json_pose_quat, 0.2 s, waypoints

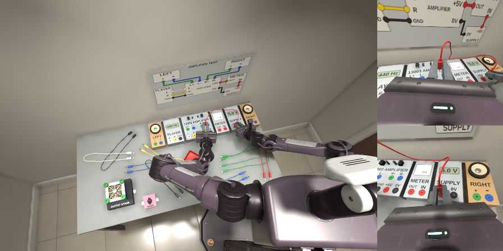R 590 69 894, 74 34 -58, 41 -91 0, 11. L 548 271 962, 97 0 -25, 0 -100 0, 11. Base. Camera -19 360 2067, 45 1 -89, 2 -100 0
{"right": {"position": [0.590, 0.069, 0.894], "rotation": [0.098, -0.870, -0.187, -0.445], "gripper": 0.011}, "left": {"position": [0.548, 0.271, 0.962], "rotation": [0.002, -0.792, 0.000, -0.611], "gripper": 0.011}, "base": [0.000, 0.000, 0.000]}

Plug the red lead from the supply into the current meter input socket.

{"right": {"gripper": 0.000}, "left": {"position": [0.548, 0.271, 0.963], "gripper": 0.000}}
